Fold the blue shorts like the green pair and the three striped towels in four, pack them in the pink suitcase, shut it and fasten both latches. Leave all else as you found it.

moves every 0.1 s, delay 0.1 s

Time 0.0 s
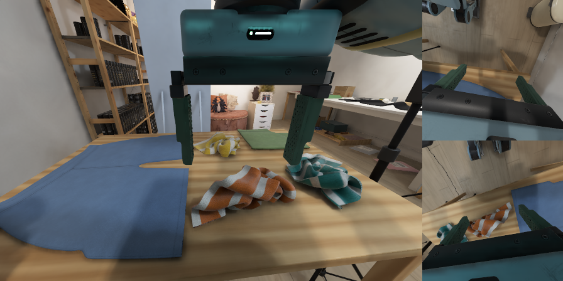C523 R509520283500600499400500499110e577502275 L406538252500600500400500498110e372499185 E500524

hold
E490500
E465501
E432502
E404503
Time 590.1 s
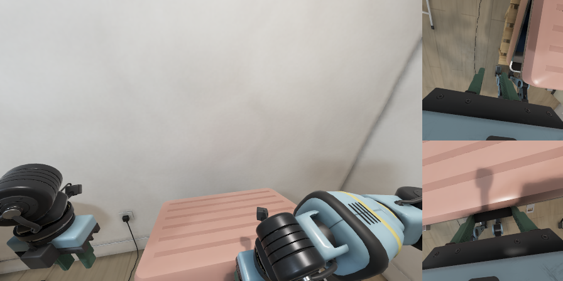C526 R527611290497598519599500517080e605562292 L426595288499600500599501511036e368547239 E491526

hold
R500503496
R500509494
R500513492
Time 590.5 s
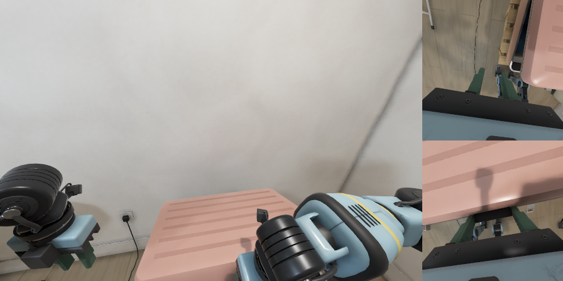C526 R527613289497598519599500517080e605562292 L426595288499600500599501511036e368547240 E491526

R500516491
R501520490
R501522489
R501523490
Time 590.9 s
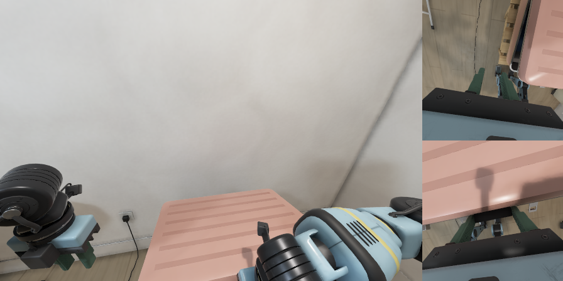C525 R528621286497598519599500517080e606567291 L426595288499600500599501511036e368547240 E491526

R500523490e500511496
R500522491500499501500e500510496
R500522492501499501500
R500523492501499501500
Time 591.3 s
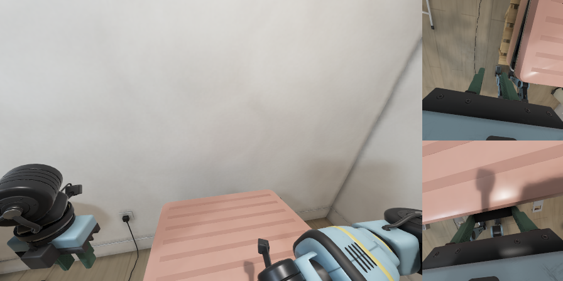C525 R529632282497598521599499517080e606574289 L426595288499600500599501511036e368547240 E491526

R500523493502499501500
R500522494502499501500
R499520494501499501500
R499519495501499501500
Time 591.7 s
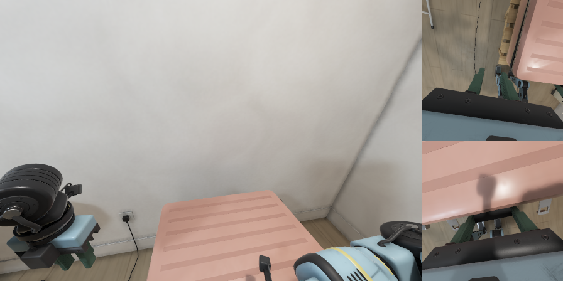C525 R529642280496597526599499517080e606581286 L426595288499600500599501511036e368547240 E491526

R499517496501499501500e500507497
R499514496500499501500
R499512497500499501500
R499510497
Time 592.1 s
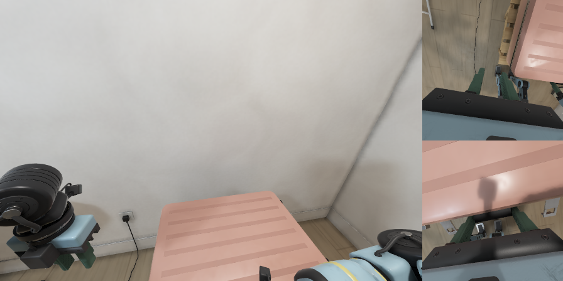C525 R529649279496596529599499517080e606584284 L426595288499600500599501511036e368547240 E491526

R499508497500499501500
R499507498
R499506498
hold
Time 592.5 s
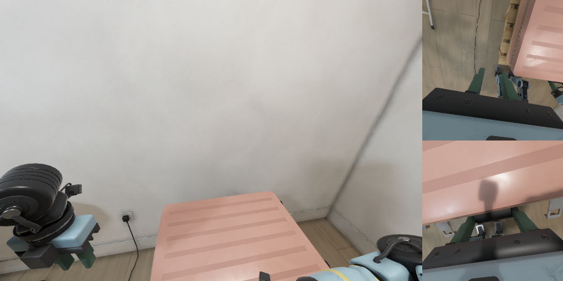C525 R529652279495595530599499517080e605586283 L426595288499600500599501511036e368547240 E491526

hold
hold
R498502498499499501500
R498504498
R499505498
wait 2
R499503498500499501521
R499501498
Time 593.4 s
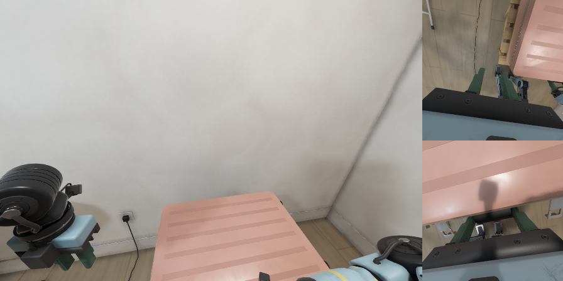C525 R529652279495595530599499517080e606586283 L426595288499600500599501511036e368547240 E491526

R499499499500500501500
hold
R500499499
R500499498
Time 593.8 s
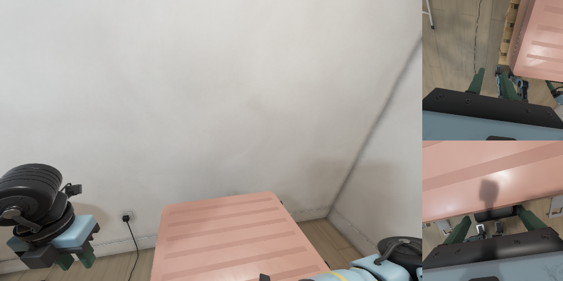C525 R529652278495595530598500517101e606587283 L426595288499600500599501511036e368547240 E491526

R500493497
R500486497e499493504
R501482497
R501483496
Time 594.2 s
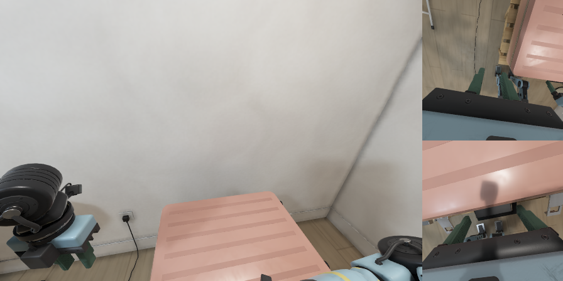C525 R529649277494595530598500517101e606585284 L426595288499600500599501511036e368547240 E491526

R501490498
R500496500
hold
hold
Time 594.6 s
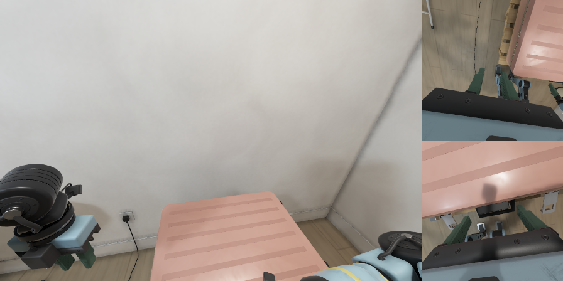C525 R530645276494595530598500517101e606584284 L426595288499600500599501511036e368547240 E491526

B499500500
B495497500
B486492500
B476485501
B466480501
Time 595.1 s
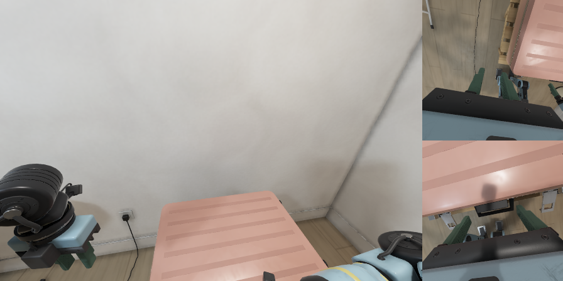C526 R530645276495595530598500517101e608584282 L427595287499600499599501511036e370547237 E491526

B457475501
B451471501
B447469502
B444467502
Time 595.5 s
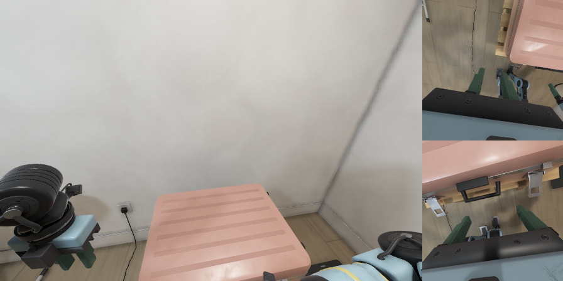C526 R530645276495595530598500517101e606584284 L426595288499600500599501511036e368547240 E491526

B443466502
B443466502
B446468501
B451471501
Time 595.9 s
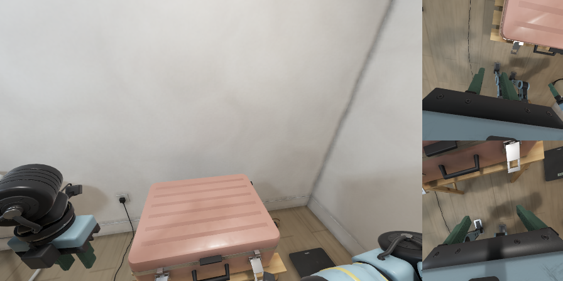C525 R529645276494595530598500518101e608584282 L426595288499600500599501511036e370547237 E491526

B457475501
B465480501
B473484501
B483490501
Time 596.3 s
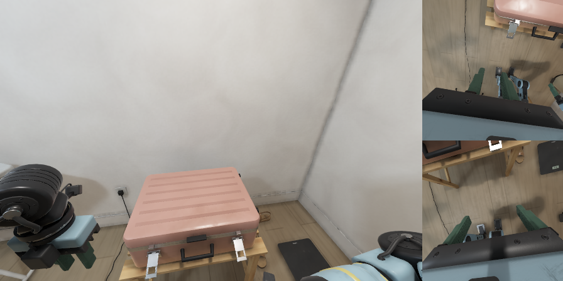C525 R529645276494595530598500518101e605584285 L426595288499600500599501511036e368547240 E491526

hold
hold
hold
B499499500 E506507
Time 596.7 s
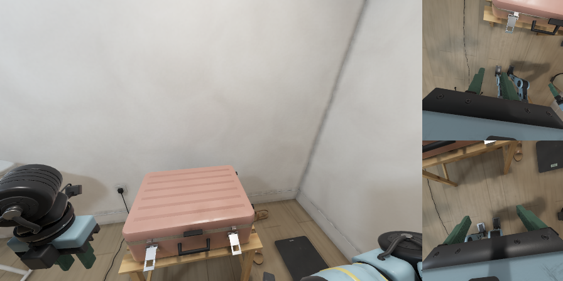C526 R530645276494595530598500518101e606584284 L426595288499600500599501511036e368547240 E491526

E520523
E534539
E536540
hold
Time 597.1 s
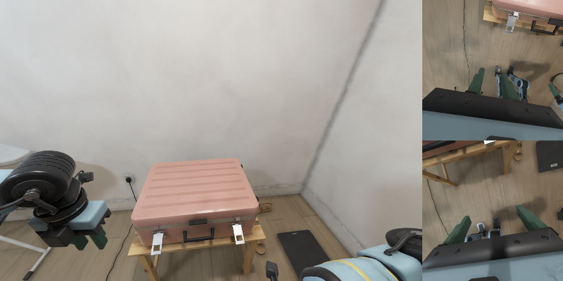C531 R534642274497595530600500509101e610582276 L432593295499600500600501502036e370545252 E496532

hold
hold
hold
hold
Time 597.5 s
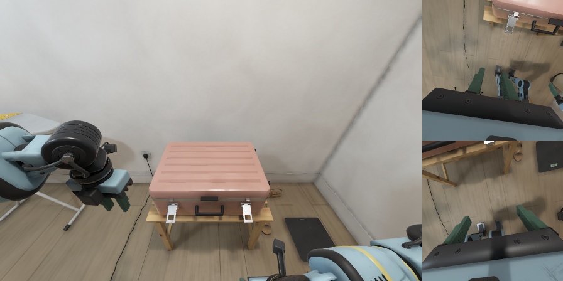C535 R537641273499595531600500503101e614580269 L437591300499600500600501496036e372543261 E500535

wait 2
R504504510502493501460 L515508512503502499464
R508509521505486501460 L531516524507505498500
R512512526506484502460 L538519530508506498500
R511511525505484502460 L537518530508506497500
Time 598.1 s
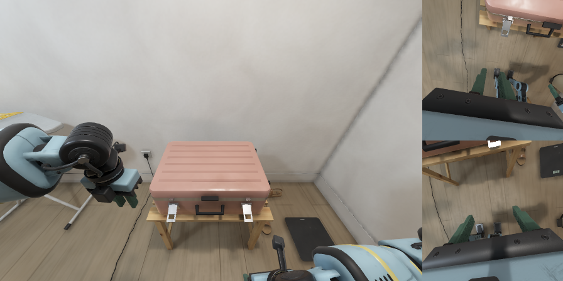C535 R539643277495594533599501513078e617578268 L443594305500600504600500493020e376545266 E500535

R510510525505483502460 L537519529508506497500
R509510524506483502460e515485491 L537519529509506497500e527509522
R510511524506483502465e513485492 L538519530509506497500e528508520
R510511524506484502500 L537518529508505497500
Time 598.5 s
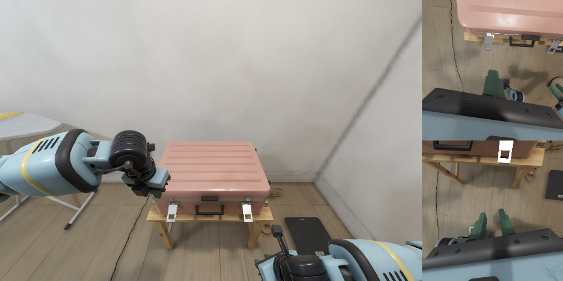C535 R543648289482591539592501540013e626570262 L460603319505598517598498483000e390550278 E500535

R510510524505484502500 L537518529508505497500
R510511523506484503500 L537518529509506497500
R508515522508488505500 L535517527508506498500
R505520519509492507500e505517483 L533515525507505498500
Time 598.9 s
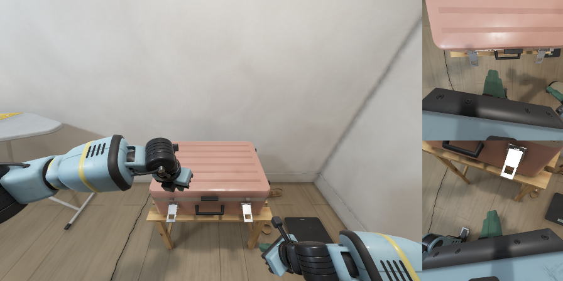C535 R547652299471587540581500558000e629567260 L474611330510596527597497476000e399554284 E500535

R503520516509494508500e505530473 L529514523507504498500
R504518514508495507500e504534467 L526512521507504498500
R505516514508496507500e501531470 L524511519506504498500
R506518515509496507500e498528475 L525512520506504498500
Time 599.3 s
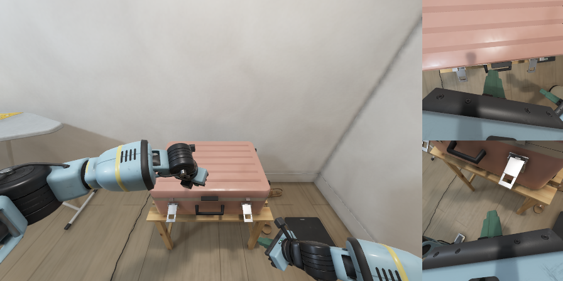C535 R549660306458578546575501566000e631577250 L486617340514593535595498469000e410559288 E500535

R506522517510495509500e493528480 L531516524507505498500
R505520516509495508500e492522487 L536517528508505497500
R503511509506497505500 L538517529508506497500
L537517528508506497500
